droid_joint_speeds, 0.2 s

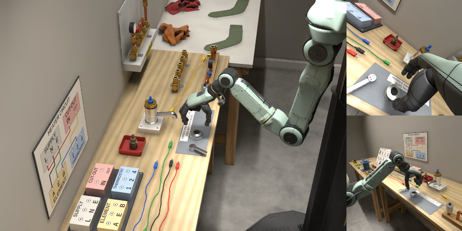R joints 39 1 124 10 -89 -13, 469 -246 91, 0 0 -100, 92 -38 0, 72, tips 20 11 149, 31 101 150, 8 102 150, -13 49 79. Torso joints 696. Base. Camera 866 1448 1471, -14 -78 -61, -98 18 -1

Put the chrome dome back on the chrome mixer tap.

[0.03, -0.15, -0.13, 0.05, 0.29, -0.11, 0.37, 0.000, 0.000, 0.000, 0.000, 0.000, 0.000, 0.000, 0.000, 0.000, 0.000, 0.000, 0.000, 0.000, 0.000, 0.000, 0.00]
